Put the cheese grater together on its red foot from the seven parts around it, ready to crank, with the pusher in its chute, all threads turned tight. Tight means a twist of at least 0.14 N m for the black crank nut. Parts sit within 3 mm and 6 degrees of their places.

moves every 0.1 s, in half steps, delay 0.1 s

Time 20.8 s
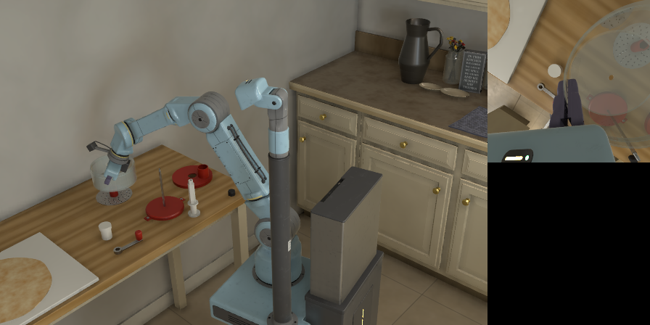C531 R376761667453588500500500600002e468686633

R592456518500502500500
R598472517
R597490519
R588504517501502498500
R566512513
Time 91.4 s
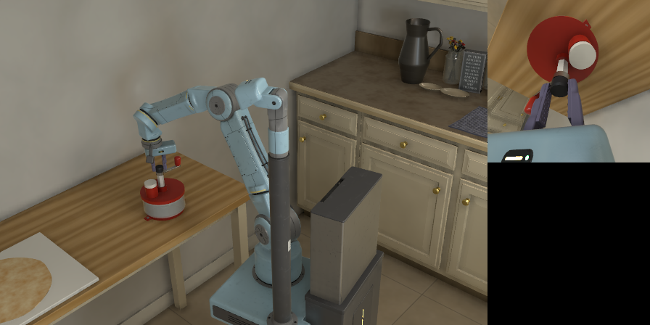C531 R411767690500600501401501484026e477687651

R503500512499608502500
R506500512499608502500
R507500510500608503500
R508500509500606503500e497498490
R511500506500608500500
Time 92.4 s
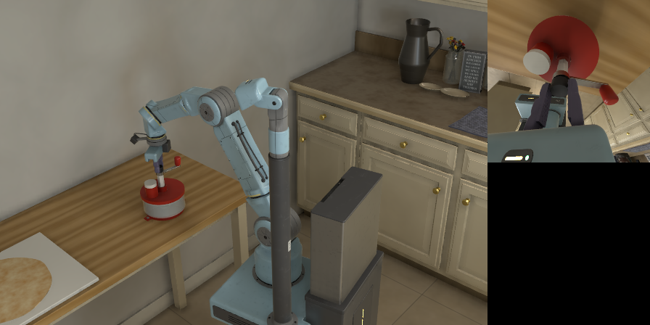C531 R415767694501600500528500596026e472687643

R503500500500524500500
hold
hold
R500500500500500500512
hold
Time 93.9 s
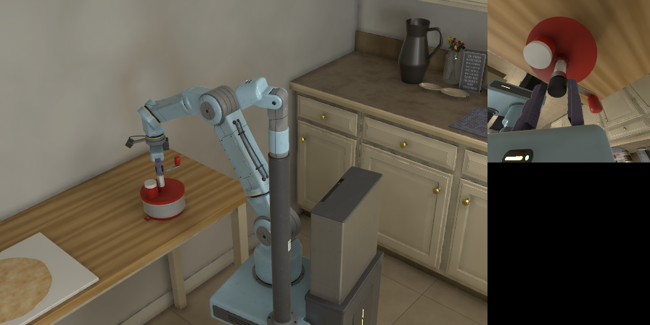C531 R413767695500600501474500597038e473687647

R487500487500386500500
R493500487500388500500
R495502484501388498500
R498502483501390498500
R501500483500394500500e520498513
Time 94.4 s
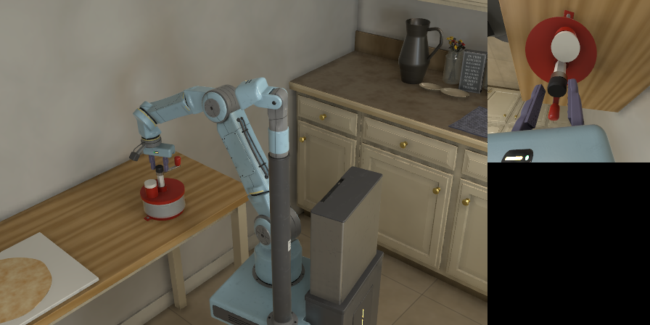C531 R410767692500600501402500522038e475688650

R505498486500392500500e523498515
R510500487500394500500
R510500487500394500500
R511500489502390501500
R513500493503394500500
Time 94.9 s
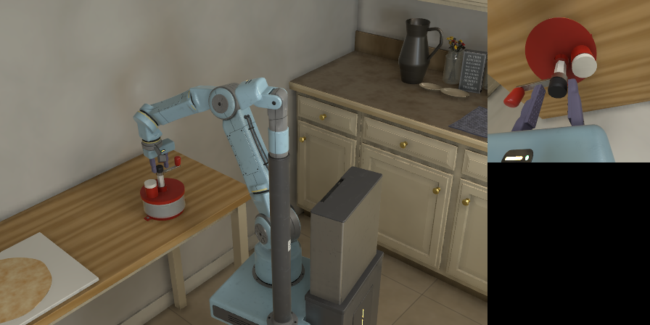C531 R411767688500600500423500436038e480687654

R515500497501396498500
R516500499500398500500e525502519
R516500502500396500500e526504522
R516500505500398500500e523504523
R512500507501396498500e520506523
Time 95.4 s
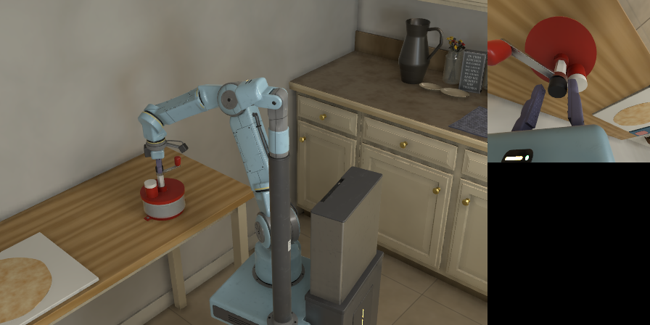C531 R416767687500600501522501402038e486687658

R511500511501398498500
R509500512500396500500
R507500513500398500500
R506500512500410500500
R501500511500426500500
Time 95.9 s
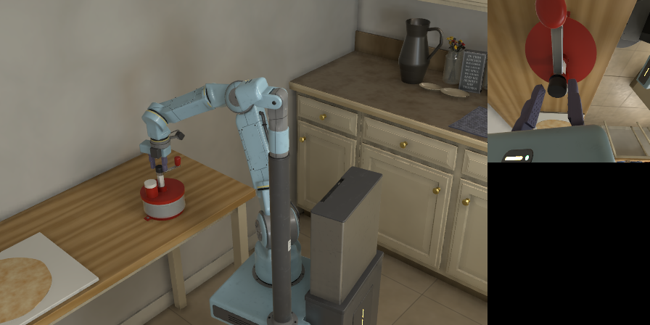C531 R419767690500600501593500464038e491690664

R497500508500456500500
R495500504500484500462
R496500499
R498500499
hold
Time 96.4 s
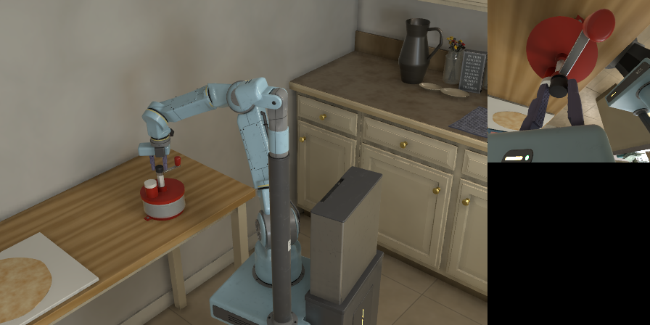C531 R418767691500600501600500500028e492691667

hold
hold
R503500500500504500500
R502500497500524500500
R500500493498550499500
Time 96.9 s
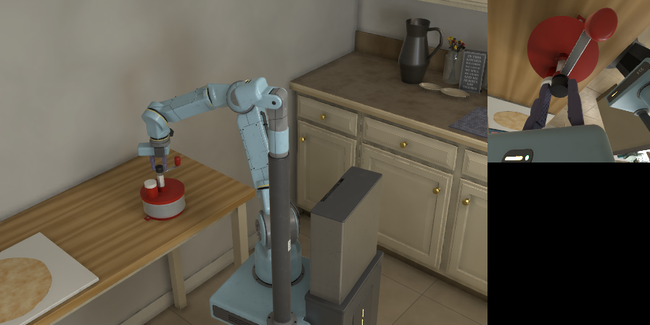C531 R418767691500600501600500499027e492691667

R500500490498576499500e492492484
R499500489500594500500e490490480
R496500489500604500500
R492500491500602500500
R490500493499602502500
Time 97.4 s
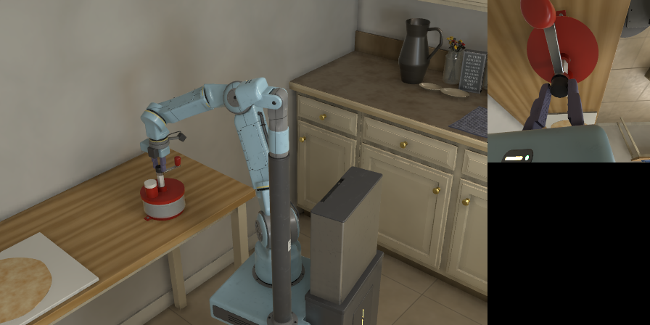C531 R417767689500600501574501432027e489689662

R489500494499604502500
R488500496499602502500
R487500500500606500500
R488500503499606502500e481502488
R488500506499606502500e483502492
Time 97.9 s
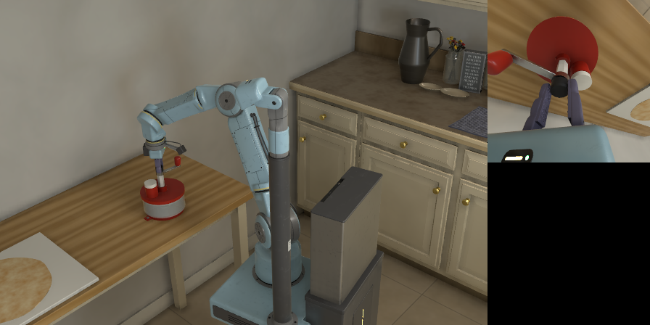C531 R414767688500600501484501401027e484687655

R488500509499608502500e480502490
R490500510499606502500e480502490
R493500512499608502500e482502491
R495500514499608502500
R497500513499608502500
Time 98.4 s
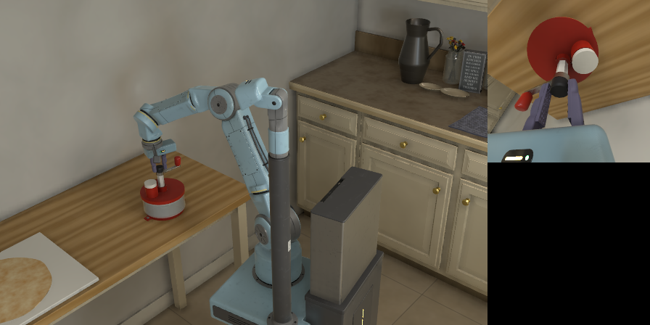C531 R411767689500600501408501462027e478687652

R501500516499608502500
R503500515499608502500
R506500515500608503500
R509500512500608503500
R510500510500608503500
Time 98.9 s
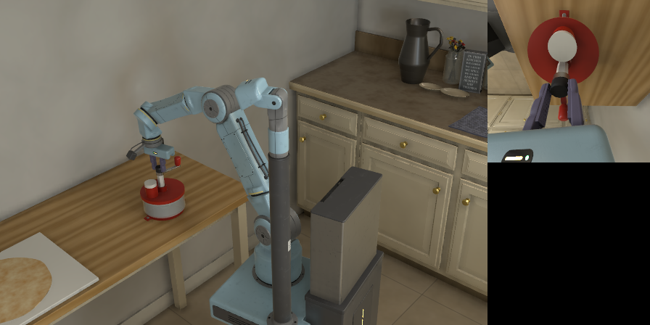C531 R411767693501600500419500559027e474688649

R512502507500608500500e497496488
R514502505500608500500e499496489
R515502504500608500500
R513502500500600500500
R511502499500580500500
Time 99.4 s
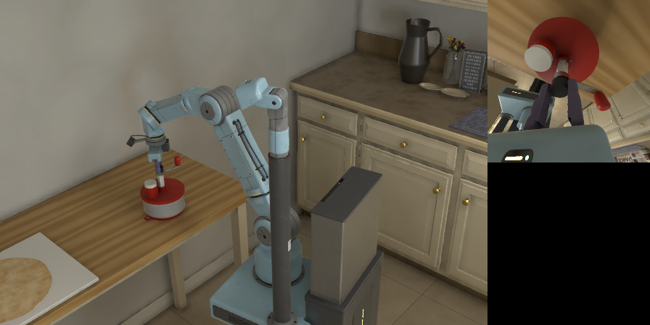C531 R414767694500600500510500600027e472687645

R508502499500556500500
R504500498500528500500
hold
hold
R501500498500498500511
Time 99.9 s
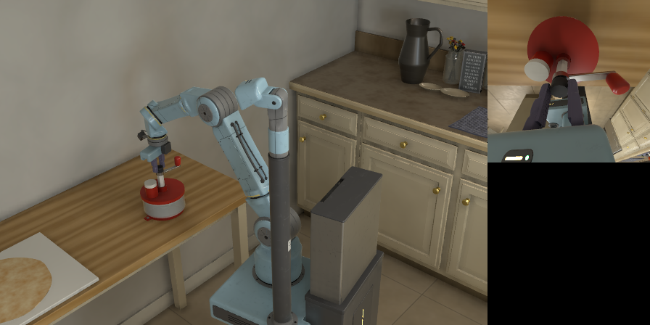C531 R416767694500600500551499586027e471686642

hold
R500500500
hold
R500502500500498500500
R498502503500476500500
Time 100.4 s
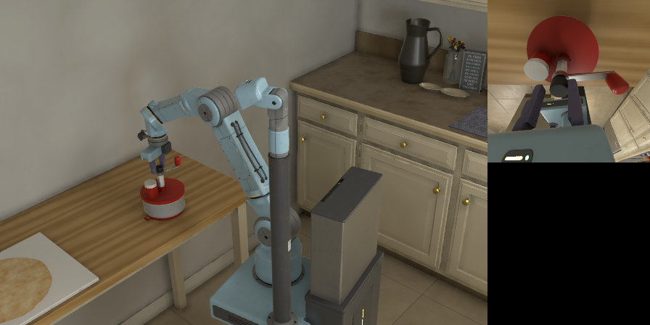C531 R416767694500600501551499586038e471686642

R495500509500446500500
R491500508500420500500
R486500502500404500500
R484500498501392498500
R485500496501388498500e510506523
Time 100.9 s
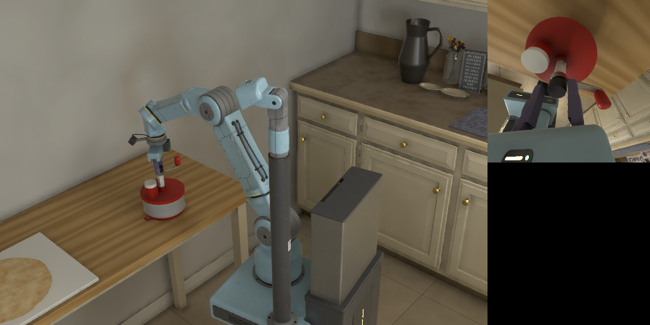C531 R414767695500600500497500600038e472687645

R486500492500388500500
R489500489500386500500
R489500484500386500500
R494500485501388498500
R499500484501388498500
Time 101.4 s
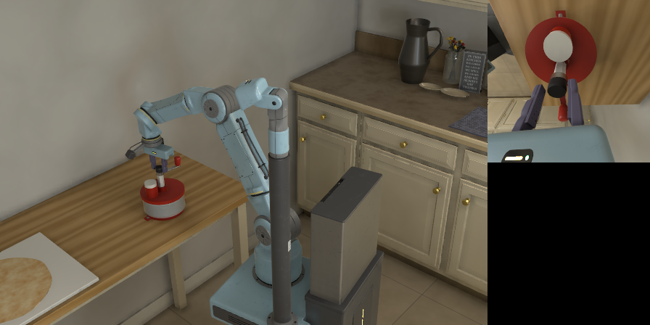C531 R411767693500600501416500554038e474688650

R501500483500390500500
R505500484500390500500e522498514
R508500486500390500500e523498515
R510500487500394500500e521496511
R511500489503394500500e521496511
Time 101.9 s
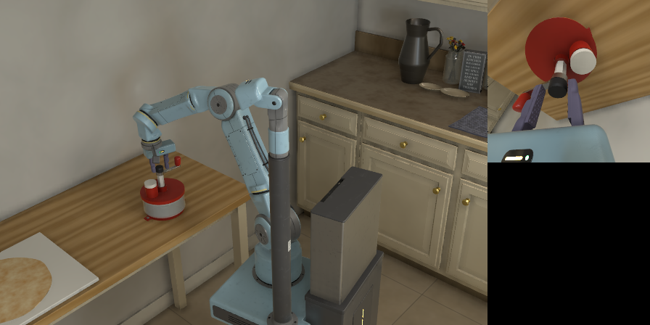C531 R411767689500600500417500444038e479688653

R515500494503394500500
R515500497500394500500
R516500499498396499500
R516500502501398498500
R515500504500396500500
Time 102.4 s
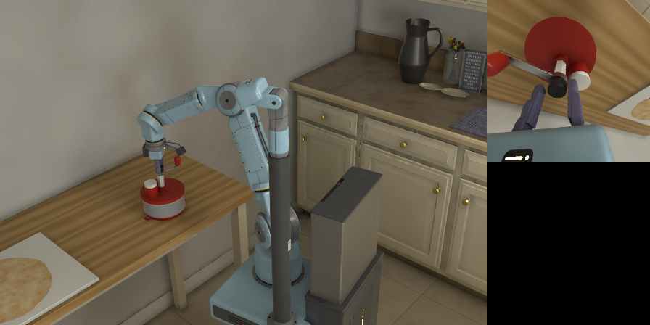C531 R415767687500600500503500400038e485687657

R512500507500398500500
R511500511500398500500e522510527
R510500513500398500500e522512530
R509500515500396500500e520514530
R505500514500410500500e515514527
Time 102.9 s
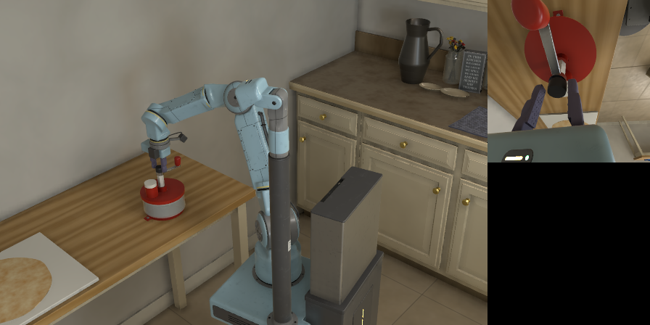C531 R418767689500600500584500446038e491689663

R501500511500426500500e510512523
R498500506500454500500
R494500501500484500462
R494500501
hold
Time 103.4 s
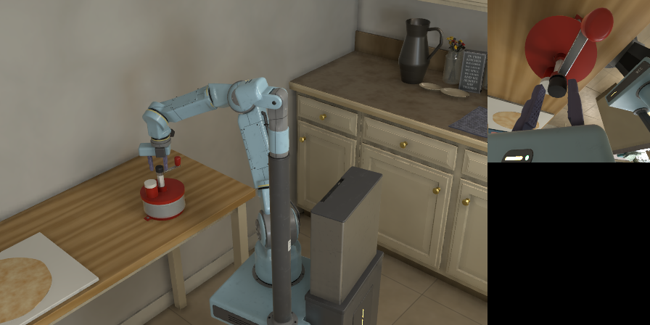C531 R418767691500600500600500499036e493692668

hold
hold
hold
R503500500500502500500
R502500497500524500500
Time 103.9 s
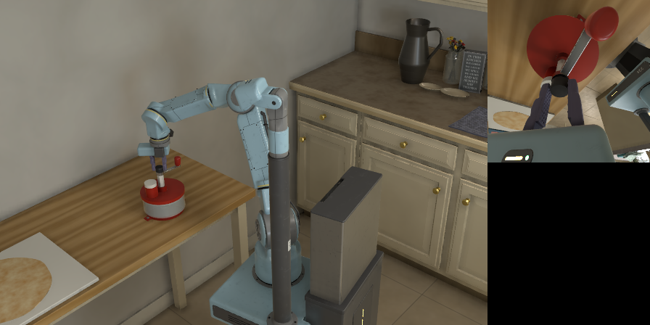C531 R418767691500600500600500499026e492692668

R502500494500552500500
R499500492500576500500
R497500490500594500500
R495500491500602500500
R493500492500602500500e487492477
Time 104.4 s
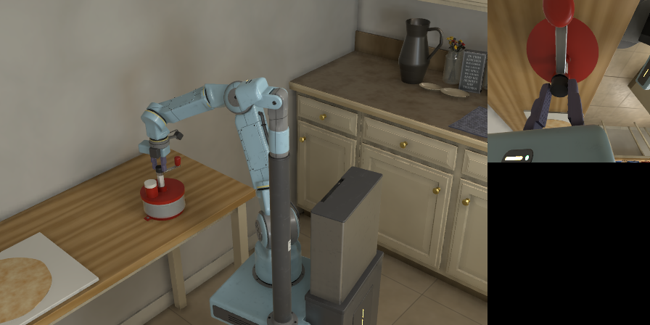C531 R417767690500600500590500457026e490689663

R492500494500604500500e486494479
R491500495499604502500e483494479
R490502497499604502500e482494481
R488500499500608500500e479496481
R489500501500608500500
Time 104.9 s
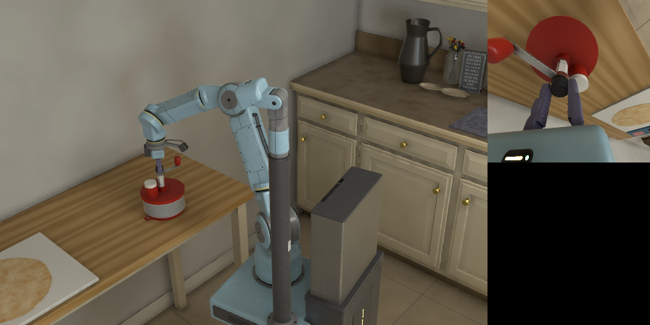C531 R415767688499600500505500400026e485688657

R489500504500608500500
R490500507500610500500
R491500508499608502500
R493502510499606502500
R496502512499608502500
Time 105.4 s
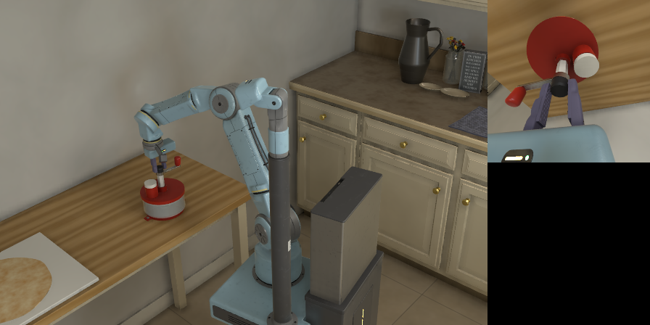C531 R412767689500600501418500443026e479687653

R497500513499608502500e486502495
R500500513499608502500e488502496
R503500512499608502500
R506500512499606502500
R507500510499606502500
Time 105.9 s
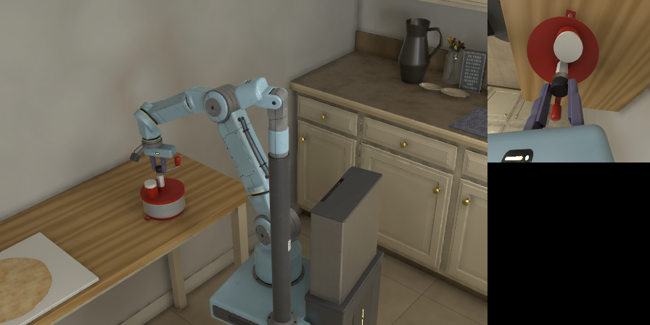C531 R411767692501600501409500542026e475688650

R510500510499608502500
R511500509499608502500
R514502505500608500500
R513502503500606500500e497496485
R513502500500600500500e498496486
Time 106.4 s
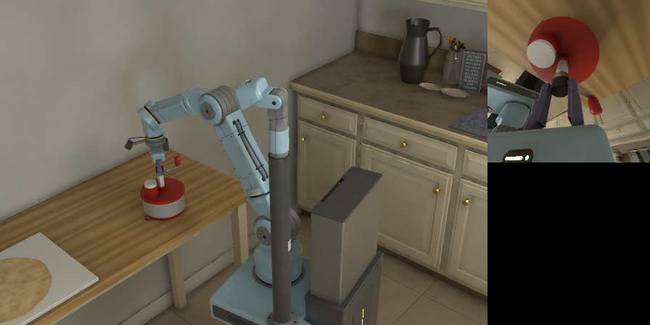C531 R414767694500600500488500599026e472687645

R511502499500584500500e498496486
R508500499500560500500
R503500500500526500500
hold
hold
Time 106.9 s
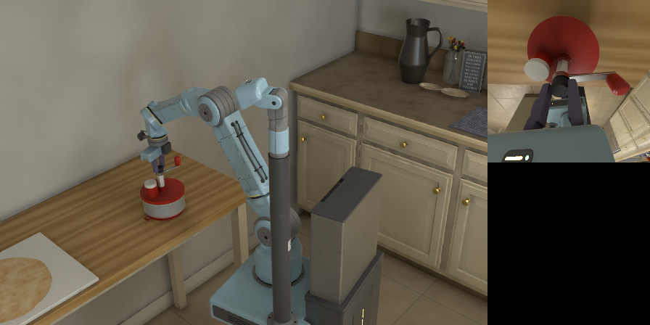C531 R416767694500600500551500586026e472686642

R502500501500500500512
hold
hold
hold
R498502499500496500500
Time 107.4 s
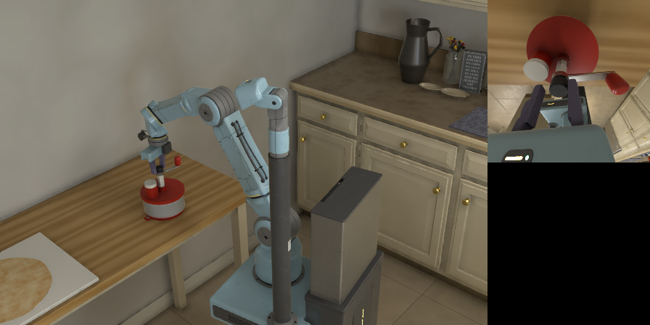C531 R416767694500600500551500586038e472686642

R498500503500474500500
R495500509500448500500
R491500508500422500500
R486500502501402498500
R485500496501394498500
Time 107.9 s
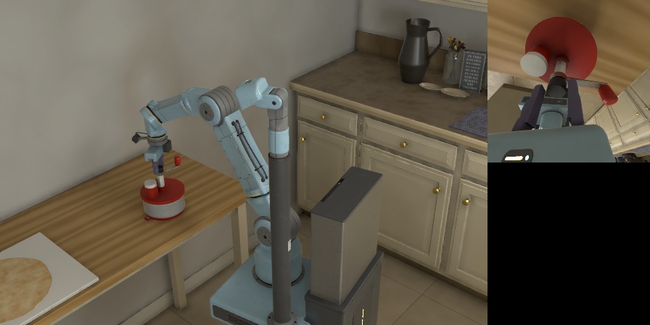C531 R415767696500600500516500599038e472687645

R484500495500390500500
R486500492500386500500
R489500489500388500500e513502520
R491500485501388498500e514502518
R494500485501386498500
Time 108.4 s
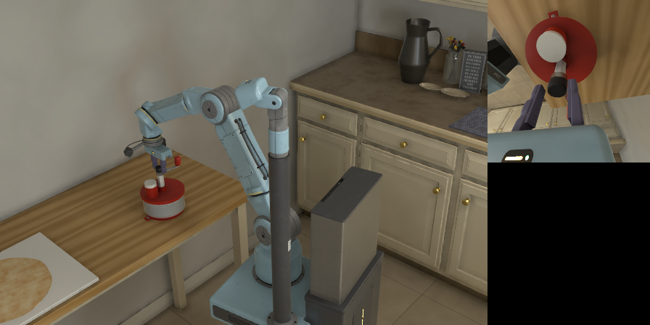C531 R411767694500600500423500564038e474688649

R496500482500388500500
R501500483500386500500
R505500486500392500500
R508500486500392500500
R510500487500392500500e525498514
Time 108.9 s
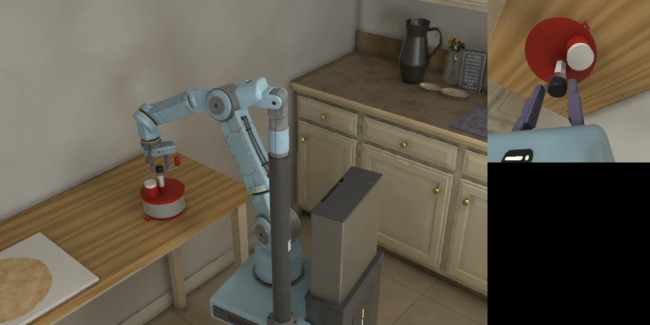C531 R411767689500600501407500462038e478688652

R513500490503394500500e525498514
R515502494503392500500e525498514
R515500494500394500500
R517500498498396499500
R516500502500396500500
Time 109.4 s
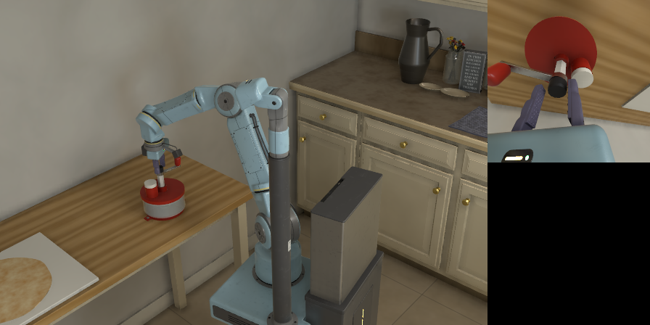C531 R414767687500600501483501401038e484687656

R514500505500398500500
R514500508501400498500
R513500510500398500500e522510527
R509500512500396500500e523512533
R506500515500398500500e518514532
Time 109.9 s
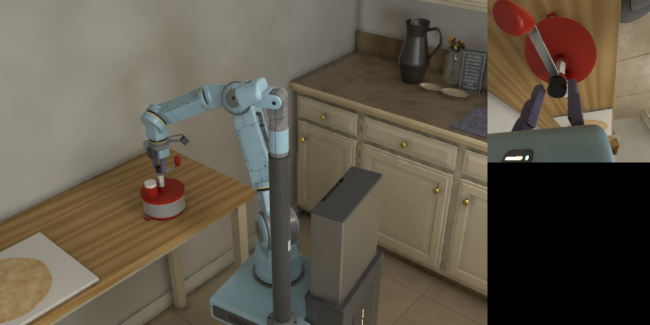C531 R418767688500600500572500431038e490689661

R503500512500410500500
R504500511500426500500
R500500507500456500500
R493500502500484500462
hold
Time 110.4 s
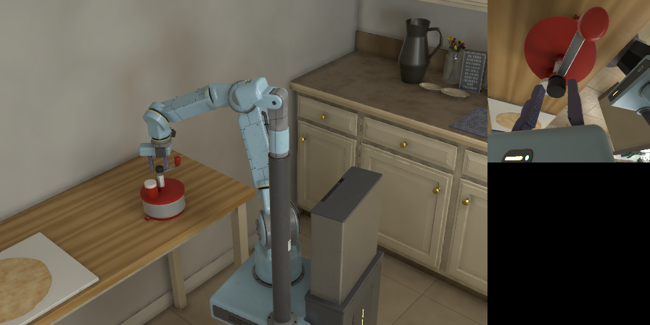C531 R419767691500600500600500498038e493692668

R497500500
hold
hold
R503500500
R503500500500504500500
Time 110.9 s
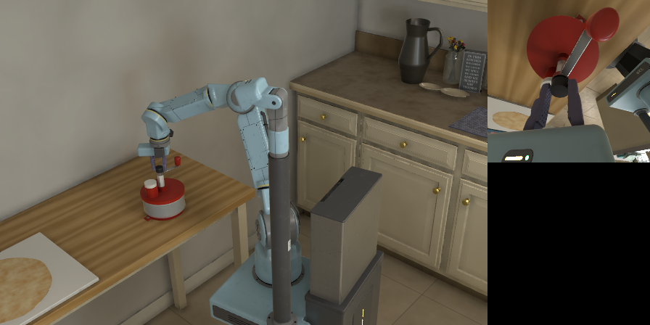C531 R418767691500600500600500500026e492692668

R502500497500524500500
R502500494500550500500
R500500490500576500500
R499500489500596500500
R496500489500604500500
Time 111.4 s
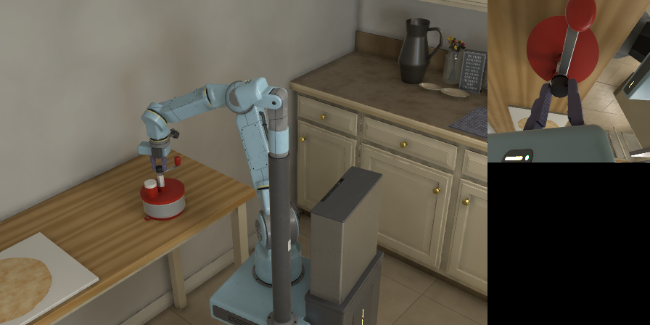C531 R418767690500600500594500467026e491690665

R493500490499604502500e487492477
R490500493499604502500e486494482
R489500494500604500500e483494479
R490500497500604500500
R488500499500606500500
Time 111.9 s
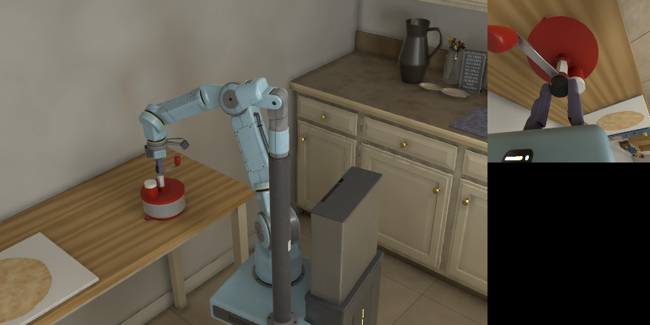C531 R416767688500600501524501403026e486688659

R489500501500608500500
R489500504499608502500
R490500507499608502500
R490500510500608500500
R491500511499606502500e484502495
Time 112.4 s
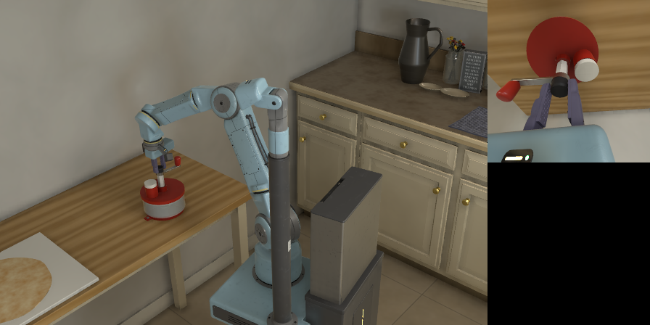C531 R412767688500600501430501428026e480687653

R495500514499608502500e486502495
R497500513499608502500e486502492
R499500514499608502500
R502500514499606502500
R505500514500610503500
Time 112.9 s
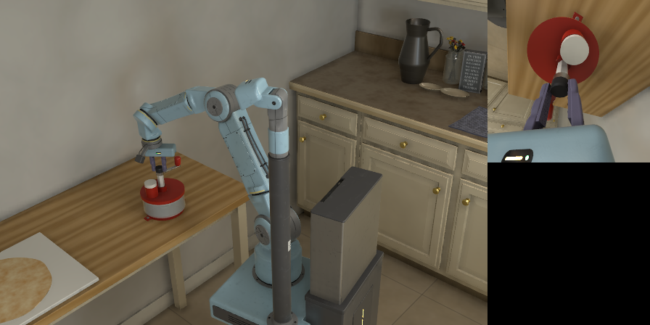C531 R411767691501600501401501511026e476688651

R509500512502606501500
R510500510500606500500
R511500509502610501500
R514500505502610501500
R514500501499610502500e498496486
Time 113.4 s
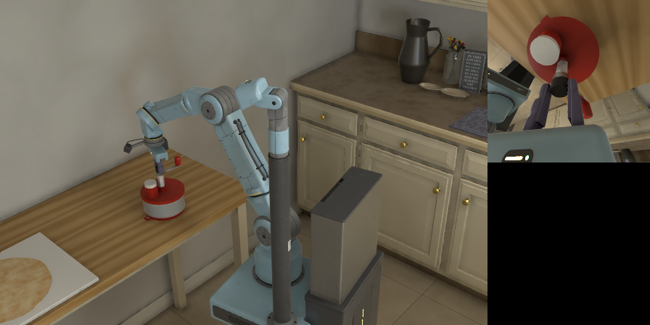C531 R413767694501600501467499594027e472687646

R511500499499604502500e500496487
R511500499500586500500
R507500498500560500500
R503500500500530500500
R500500500
